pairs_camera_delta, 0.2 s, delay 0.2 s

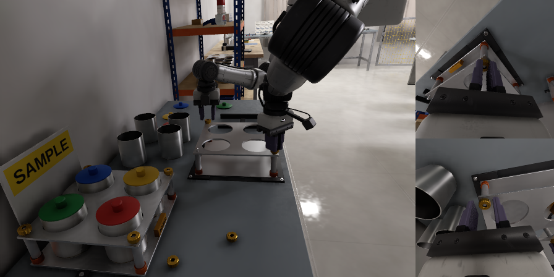R 0 -89 1032, 5 90 42, 99 1 -14, 32. L 196 20 786, 6 90 42, -83 27 -48, 12. Base. Camera 471, -5 -90 -42

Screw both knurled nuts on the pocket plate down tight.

R: position x=+1 y=-1 z=+1 rotation rx=-0.1 ry=+0.0 rz=+0.0 | L: position x=+1 y=-4 z=-2 rotation rx=+0.1 ry=+0.4 rz=+0.2 grip=+20 | base forward=+0 left=+0 turn_left=+0.0
